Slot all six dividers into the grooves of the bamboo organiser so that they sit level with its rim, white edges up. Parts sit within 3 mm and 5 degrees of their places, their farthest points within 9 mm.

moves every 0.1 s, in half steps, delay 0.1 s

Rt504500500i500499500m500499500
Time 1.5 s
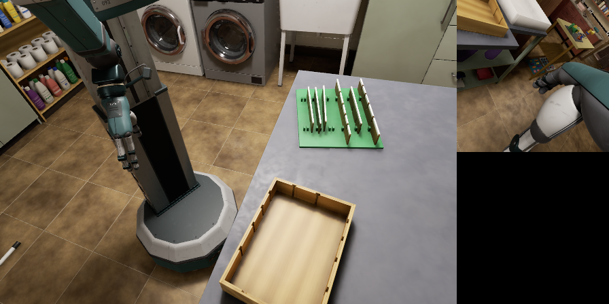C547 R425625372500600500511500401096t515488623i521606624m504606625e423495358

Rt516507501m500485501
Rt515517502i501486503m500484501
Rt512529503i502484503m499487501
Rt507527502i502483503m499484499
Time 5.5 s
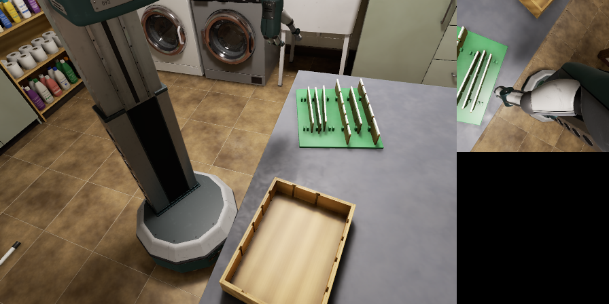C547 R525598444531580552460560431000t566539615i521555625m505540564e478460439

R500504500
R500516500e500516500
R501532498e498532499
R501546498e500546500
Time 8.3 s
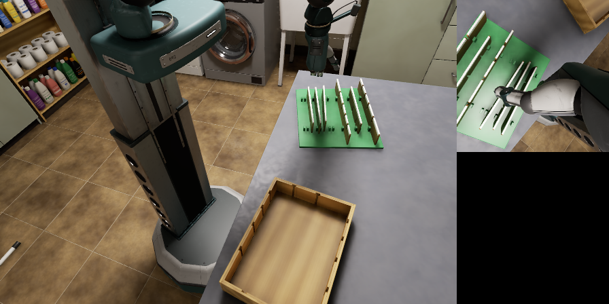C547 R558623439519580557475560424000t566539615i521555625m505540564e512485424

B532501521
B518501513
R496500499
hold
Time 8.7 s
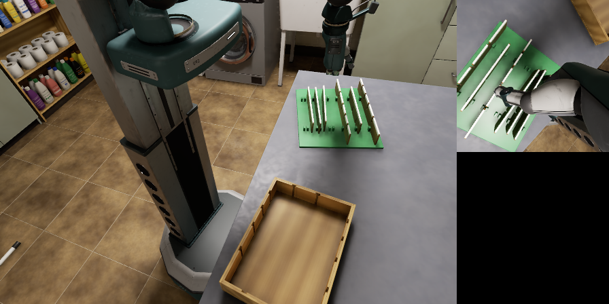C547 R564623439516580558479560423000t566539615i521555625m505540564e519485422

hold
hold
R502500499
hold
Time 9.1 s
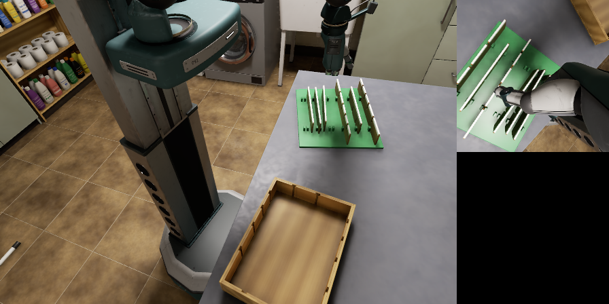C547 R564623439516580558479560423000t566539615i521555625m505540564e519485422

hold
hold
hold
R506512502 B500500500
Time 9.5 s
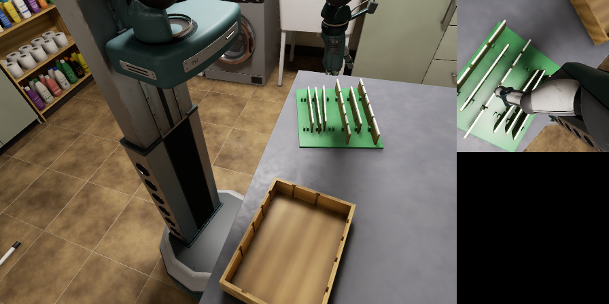C547 R564623439516580558479560423000t566539615i521555625m505540564e519485422

R511528505
R518550509
R525568513
R529578514499500502500
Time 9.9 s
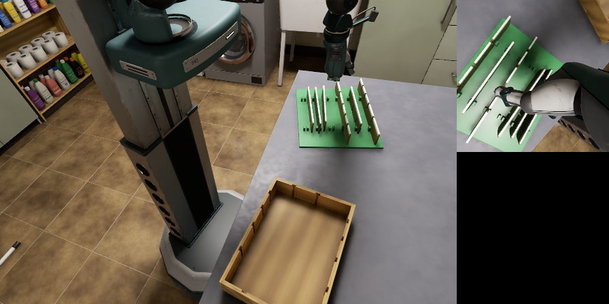C547 R568632441516580558479560423000t566539615i521555625m505540564e525493424

R528574512
R520556510500502500500
R513536506
R508518502
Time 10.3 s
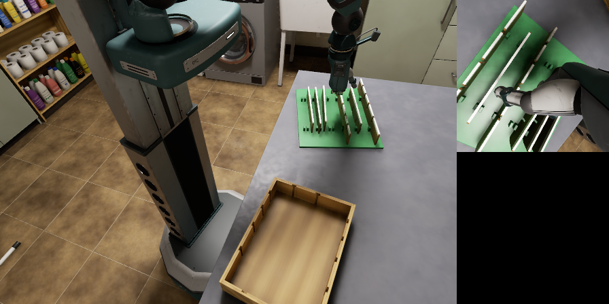C547 R572645443516580558477560423000t566539615i521555625m505540564e531505426

R502506501
hold
hold
Rt493522493
Rt492524492
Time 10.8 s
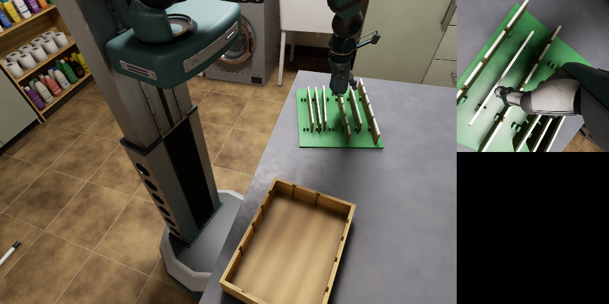C547 R573646443516580558478560423000t565544614i521555625m505540564e532506426

Rt492520492
Rt494512493
Rt495509493
Rt496507494
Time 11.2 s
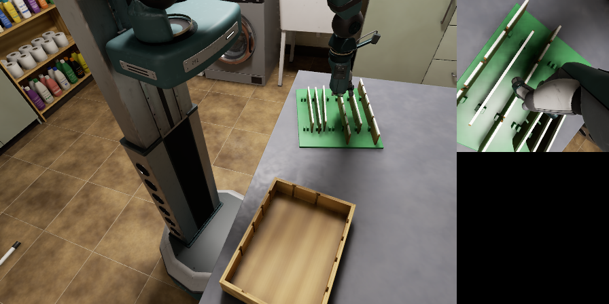C547 R573646443516580558478560423000t555566604i521555625m505540564e532506426

Rt496504497
hold
Rt500501499
Rt501500499
hold
Rt500500499
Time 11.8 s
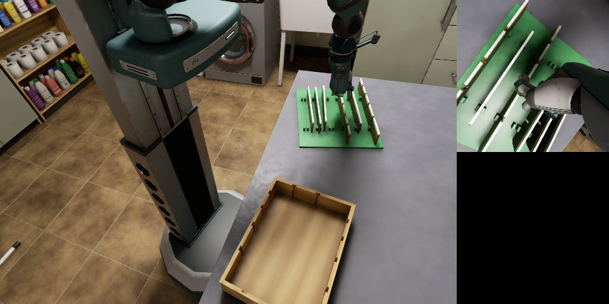C547 R573646443516580558478560423000t553570599i521555625m505540564e532506426

R500502500
R501516498t499501499
R501532496
R501538496
R501534496
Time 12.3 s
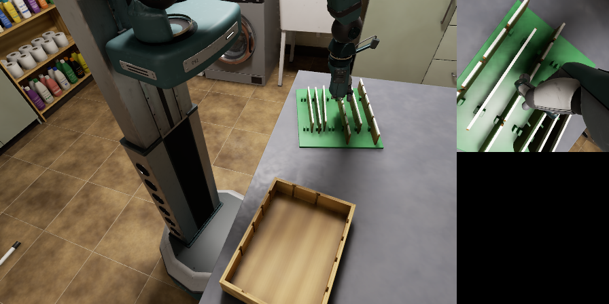C547 R573651443516580558478560423000t552571598i521555625m505540564e534511427

R501528498
R501524498
R507516498
R509512496
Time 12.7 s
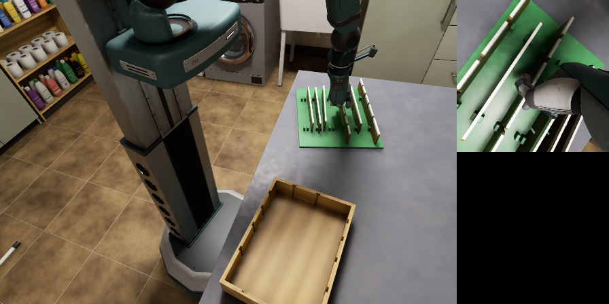C547 R574656442516580558478560423000t552571598i521555625m505540564e535515427

R507506498
hold
Ri501499500
hold
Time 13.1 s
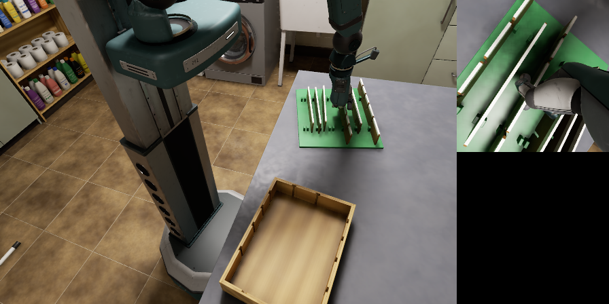C547 R574657442516580558478560423000t552571598i521554625m505540564e536516426

Rt491504498
Rt488505498
Rt489505498
Rt490504498i499499500
Rt488503498
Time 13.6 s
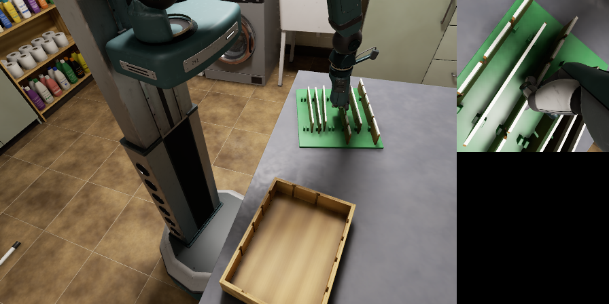C547 R574657442516580558478560423000t541575598i521555626m505540564e536516426

Rt487501499i499499499
Rt487501500i501498499
R500500500t487500500i503499499
Ri503498499
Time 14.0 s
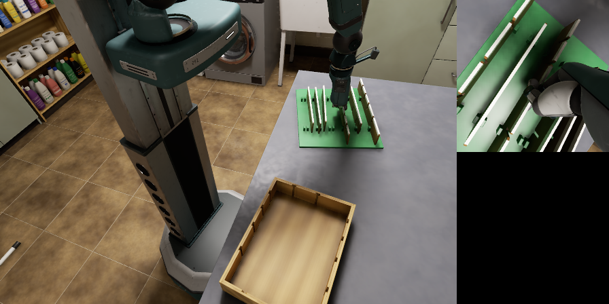C547 R575657442516580558478560423000t537575598i519555625m505540564e536516426

hold
hold
R500484500
R500462500
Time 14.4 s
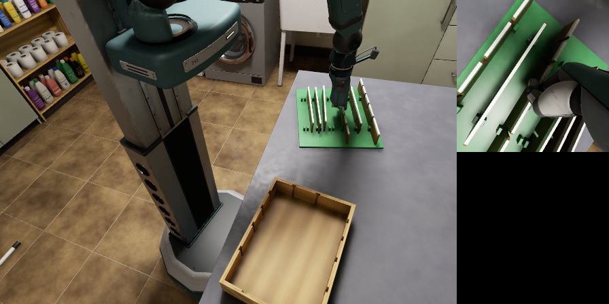C547 R574656442516580558477560423000t537575598i520555625m505540564e535515426

R502428499
R498406493500496500500
R490404470500482500500
R477418440500464500500
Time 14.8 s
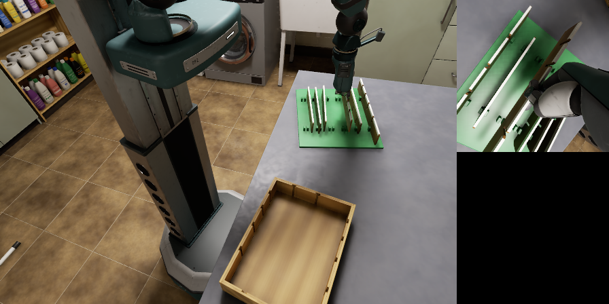C547 R574639440513580559482560422000t535575598i520555625m505540564e530500423

R468450408500446500500
R461482387500434500500
R459500380500428500500
R457502380501426498500
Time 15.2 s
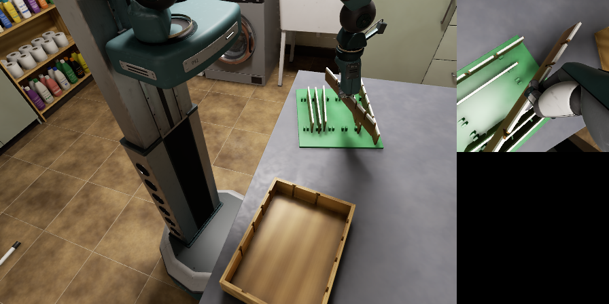C547 R565632418487580559518560422000t535575598i520555625m505540564e527492408

R456500382499426498500
R454500381498426499500
R456500382498426499500
R456500384498426499500
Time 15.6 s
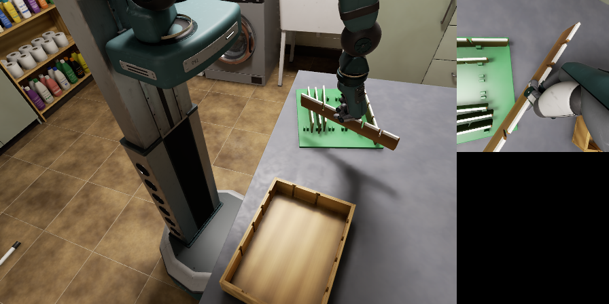C547 R554632392460581543556559442000t536574598i520555625m505540564e524491391

R453500385498426499500
R451500385498424499500
R453500385498424499500
R453500385498426499500
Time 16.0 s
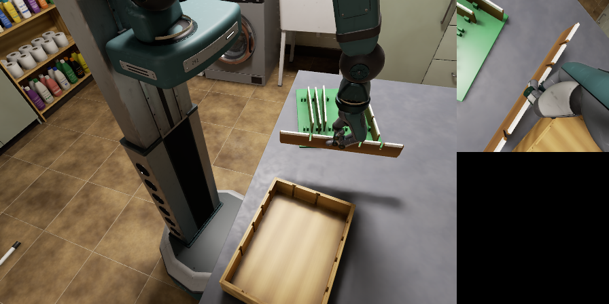C547 R544632366444581515578558478000t536574598i520554625m505540564e519492376

R451500387498426499500
R449498386498426501500
R449498386496426501500
R449500384496424501500
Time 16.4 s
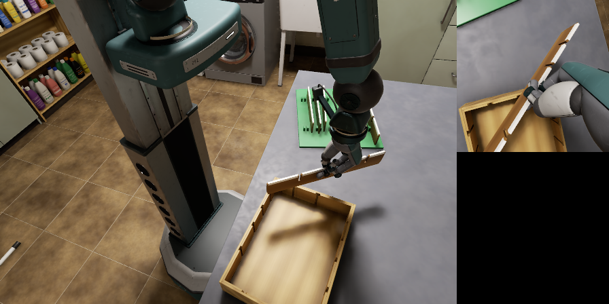C547 R533632341444581483579559520000t536574598i520554625m505540564e512492363

R447502384496424501500
R448504388498428501500
R455518402498438501500
R463534423498450501500
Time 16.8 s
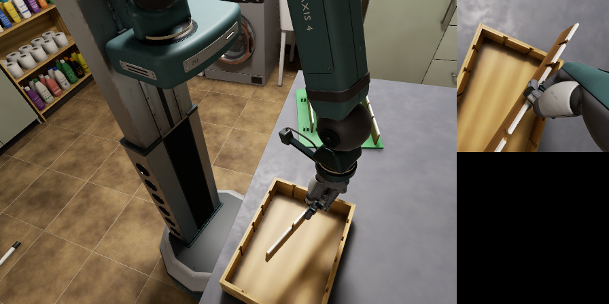C547 R523634316459580456559560554000t536574598i520554625m505540564e504496352

R479536455498470501500
R492528483498486499500
R499516498
R499506502500500500500
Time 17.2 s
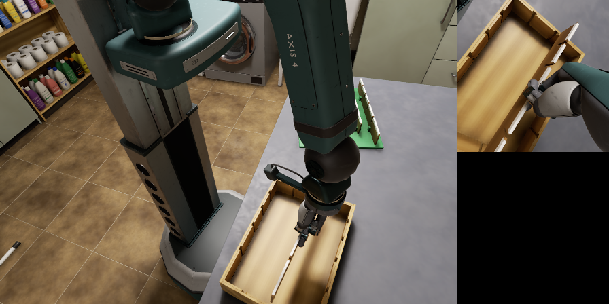C547 R520640310466579449550561561000t536574598i520554625m505540564e503501347

R500500500
hold
R500500500
R500506500500496500500
R499512502500494500500
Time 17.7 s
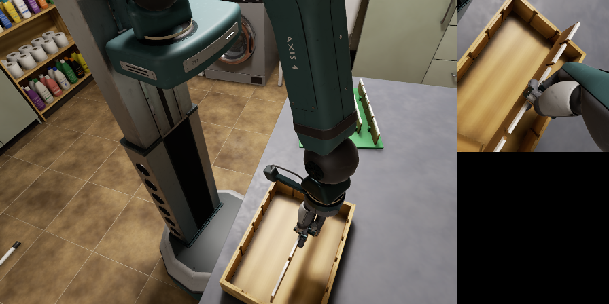C547 R520640310466579449550561561000t536574598i520555625m505540564e503502347

R499516502500494500500
R500516500
R500516500
R500516500
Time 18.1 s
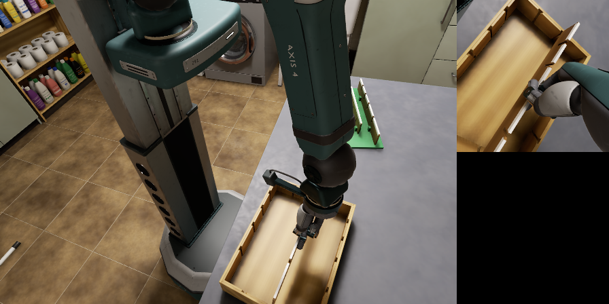C547 R520643310467579448548561563000t536574598i520555625m505540564e504504346

R500518500
R500518500
R499520502
R499524502
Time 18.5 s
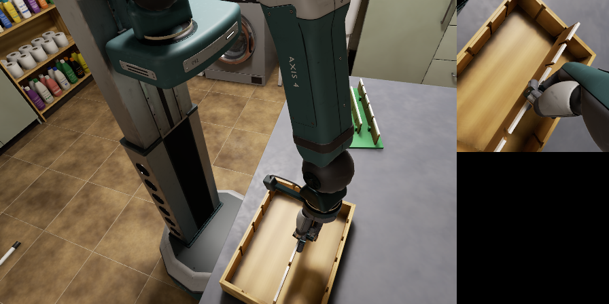C547 R520647310467579448548561563000t536574598i520554625m505540564e505508345

R500524500
R500524500
R498526499
R498526499
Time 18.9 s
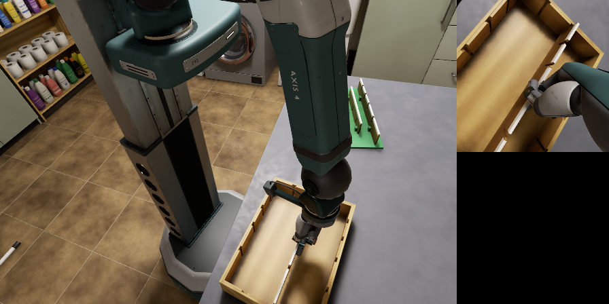C547 R520652311467579448548561563000t536574598i520554625m505540564e506512343

R500524500
R500520500
R501512498
hold
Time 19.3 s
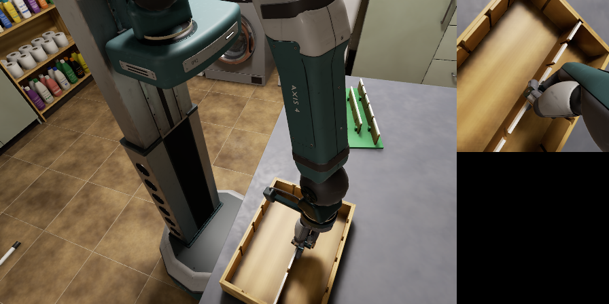C547 R520656311467579448548561563000t536573598i520553625m505540564e507515343

hold
R499506498t509484513i502502501
Rt510476517i503502502
Rt511475516
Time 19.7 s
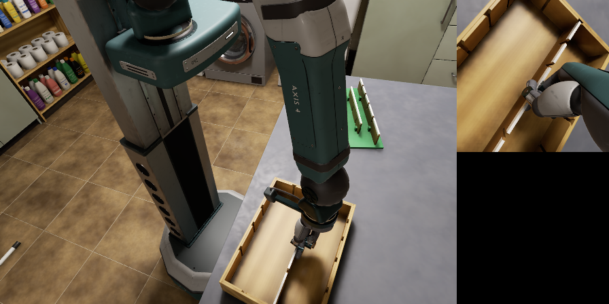C547 R521656311467579449548561563000t543562608i522554625m505540564e507515343

Rt514477508i503503501
Rt511501496i500501500
Rt508512490i498503500
Rt504516489i497503500
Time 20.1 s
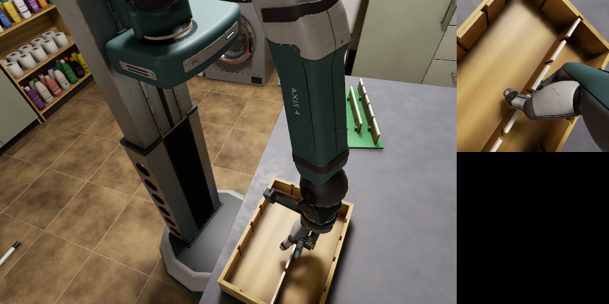C547 R520657311467579448548561563000t557552611i523556626m505540564e507515342

Rt503510492i497500499
Rt500506497i499497499
Rt497503500
Rt497502501i501498500
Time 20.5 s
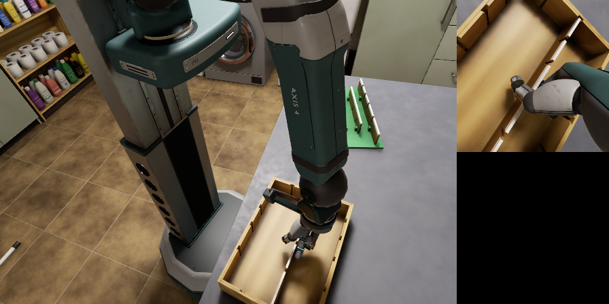C547 R520657310467579448548561563000t558563604i520555625m505540564e507515342

Rt498501501
R500498500t497501500
R500484500
R500464500
R501436502
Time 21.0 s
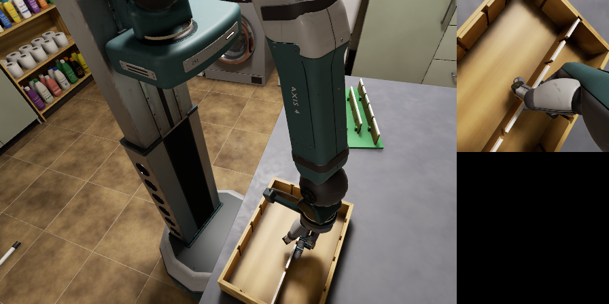C547 R520654310467579448548561563000t554564604i521555626m505540564e506512343

R507416510
R528424541500496500500
R550446574502492501500
R568472598502492501500
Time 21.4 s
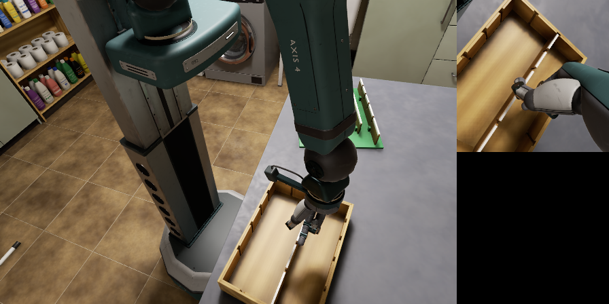C547 R524639316469579448547561564000t554564604i521554626m505540564e507499352

R576492608502492501500
R576500613502490501500t499501500
R576502613502490501500t499501499
R578502615500490500500
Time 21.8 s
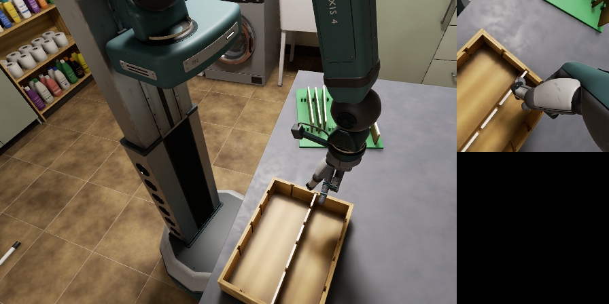C547 R540637339472580446542560568000t553565604i521554626m505540564e518497367

R580502616500490500500
R578502615500490500500t499501499
R578502613502492501500
R578502613502492501500
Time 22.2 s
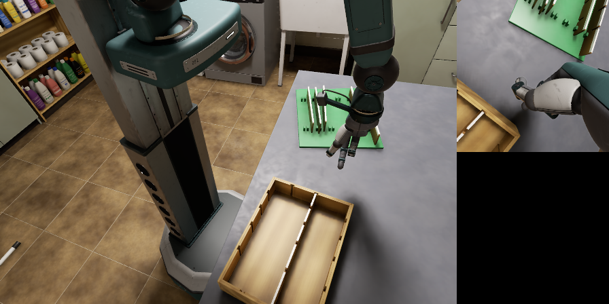C547 R557637363476580445537560571000t552566603i521554626m505540564e527498384

R578500613500490500500
R578500615500490500500
R578502613500490500500t501499501
R578502613500490500500
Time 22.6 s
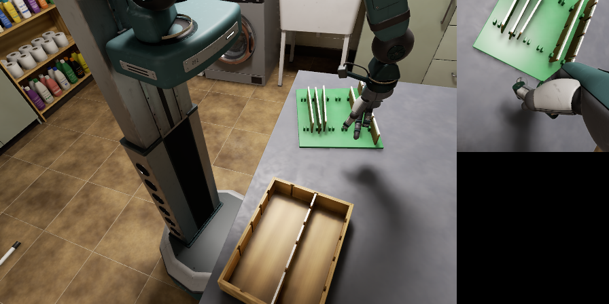C547 R573637387479580444532560574000t552566603i521554626m505540564e533503400

R578502613500490500500
R578502613500490500500
R575506610500490500500
R566522597500492500500
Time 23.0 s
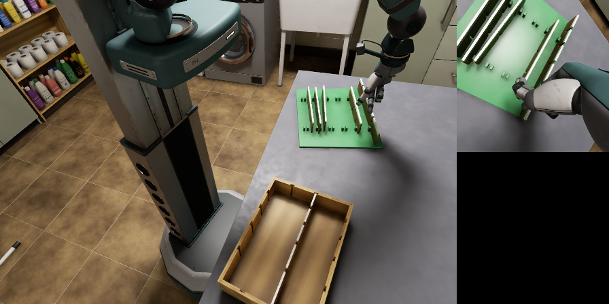C547 R590637411482580443526560576000t553565604i521554626m505540564e537514414

R555538580501494498500
R535544547501496498500
R514538518
R501522502t500499501
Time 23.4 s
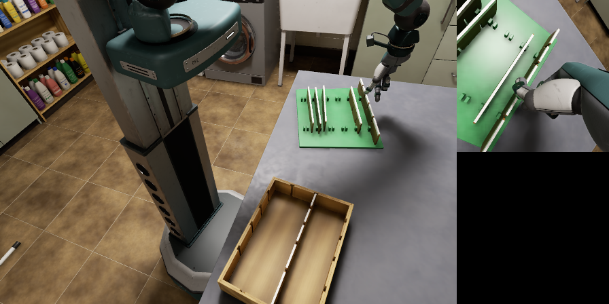C547 R600645425484580442523560577000t553565604i521554626m505540564e539528421

hold
R501500498
hold
hold
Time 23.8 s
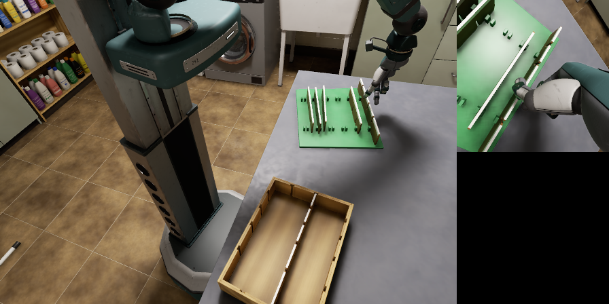C547 R600646425485580442523560577000t553564605i521554626m505540564e540529421

Rt500501499
Rt501504496
Rt501504496
Rt500504497
Rt499503498
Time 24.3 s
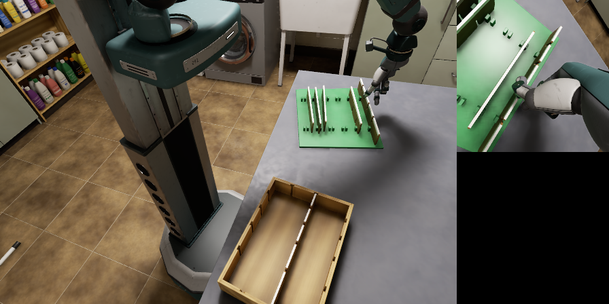C547 R600646425485580442523560577000t554568601i521554626m505540564e540528421

Rt498503498
hold
hold
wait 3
R500520500
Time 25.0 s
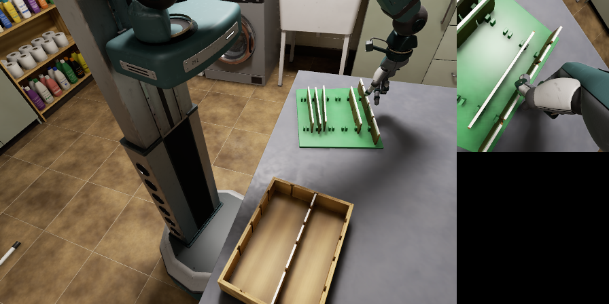C547 R600646425485580442523560577000t552571599i521554626m505540564e539528421

R502540501
R502546501
R500538500
R491526502t501499500
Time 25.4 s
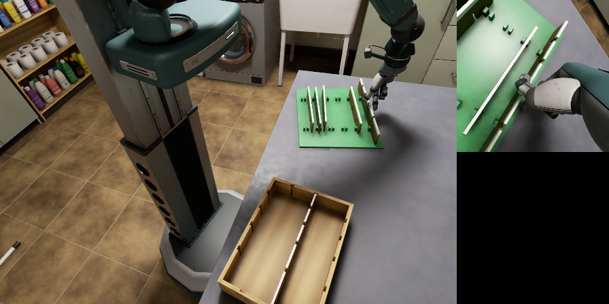C547 R600654425485580442523560577000t552571599i521554626m505540564e540536421

R487518503
R491508502
hold
hold
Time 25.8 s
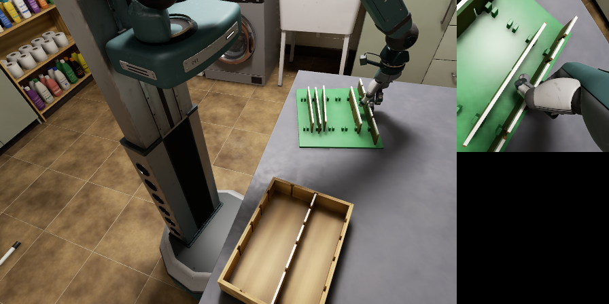C547 R599657426485580442523560577000t553571599i521554626m505540564e540537421

Rt490506498
Rt487506497i500500499
Rt489505497
Rt491503498i501500499
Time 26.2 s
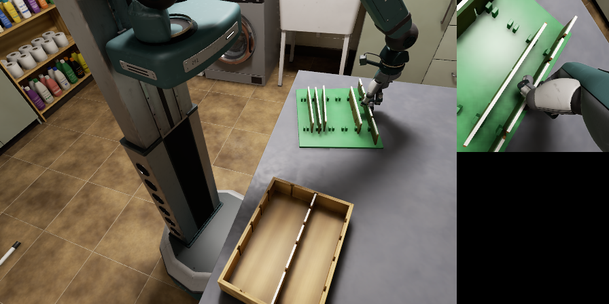C547 R599657426485580442523560577000t542575597i521554625m505540564e540537421

Rt489502498
Rt488502499i501499501
Rt488501499i501496500
Rt488501499i501494499
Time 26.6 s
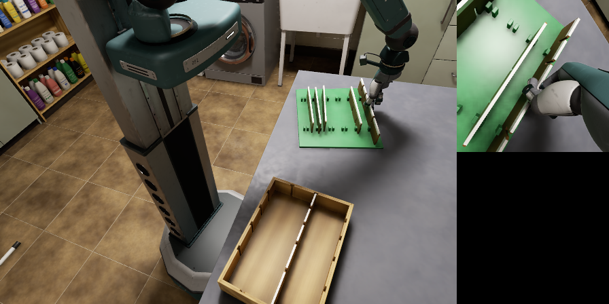C547 R599657426485580442523560577000t538574598i521555625m505540564e540537421

R500500500500500500500t488501499i502495499
Rt488502498
hold
hold
R498484499
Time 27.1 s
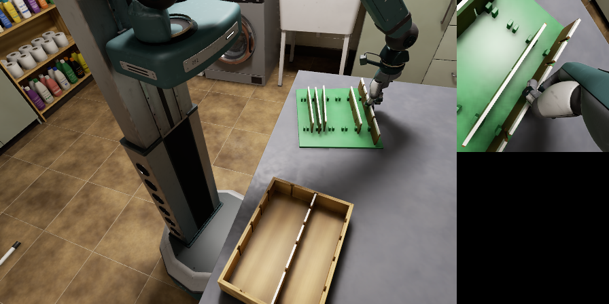C547 R599657426485580442522560577000t538573598i521553625m505540564e540537421

R498462499
R498430499
R495406495
R480404476500502500500
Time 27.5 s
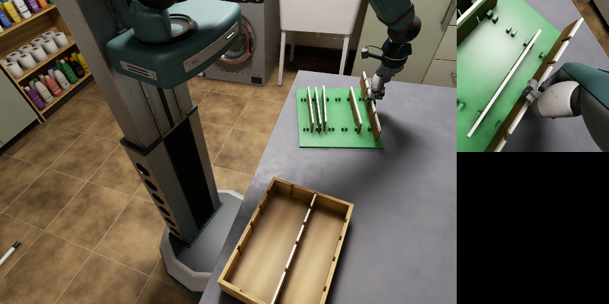C547 R599647426486580442523559577000t538573598i521554626m505540564e539524421

R460418451499506502500
R438452425499508502500
R424482406500510500500
R418498398500510500500
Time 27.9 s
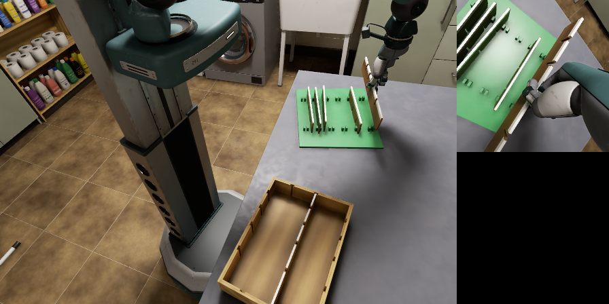C547 R588633414483580443526559576000t538573598i521554626m505540564e534506413

R418500398499510502500
R416500400499510502500
R416500400500510500500
R416500400500510500500
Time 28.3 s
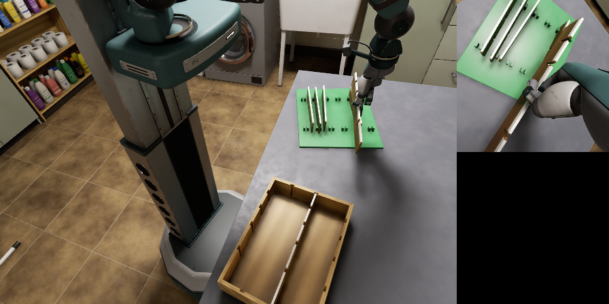C547 R571633392479580444531560574000t538573598i521554626m505540564e529497400

R418500398500510500500
R418498398500510500500
R416498400500510500500
R418500400500510500500
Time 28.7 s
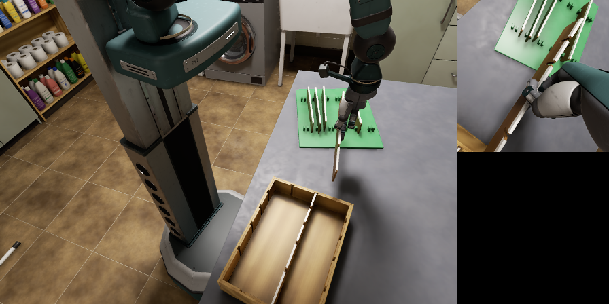C547 R553633371476580445537560571000t538573598i521554626m505540564e523492385

R418500398500510500500
R418500398499510502500
R416500398499510502500
R416500398500510500500
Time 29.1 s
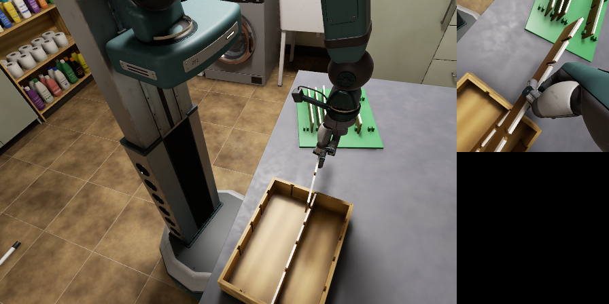C547 R535633350471580447542560568000t538573598i521554626m505540564e514490369

R416500398498510499500
R418500398498510499500
R422504401500508500500
R432520415500508500500
